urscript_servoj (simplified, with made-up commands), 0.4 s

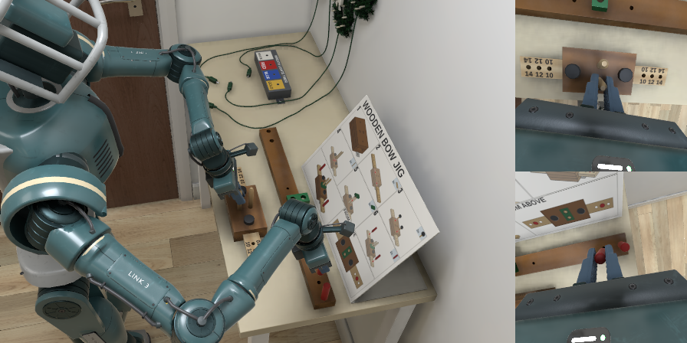R joints 65 45 -70 92 -122 77 45, 566 -243 108, 35 0 -94, 0 -100 0, 15. L joints 70 18 -89 109 -132 89 83, 423 -3 92, 37 -5 -93, -14 -99 0, 11. Torso joints 501. Base. Camera 245 -873 1185, 16 65 -75, 98 -21 3
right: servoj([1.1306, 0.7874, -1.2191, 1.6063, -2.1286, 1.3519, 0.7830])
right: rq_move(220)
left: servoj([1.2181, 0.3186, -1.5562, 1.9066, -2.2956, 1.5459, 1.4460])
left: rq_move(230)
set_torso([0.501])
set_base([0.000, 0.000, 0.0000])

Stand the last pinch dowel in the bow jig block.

right: servoj([1.1318, 0.7885, -1.2185, 1.6091, -2.1280, 1.3539, 0.7841])
right: rq_move(255)
left: servoj([1.2185, 0.3194, -1.5500, 1.9054, -2.2705, 1.5512, 1.4398])
left: rq_move(255)
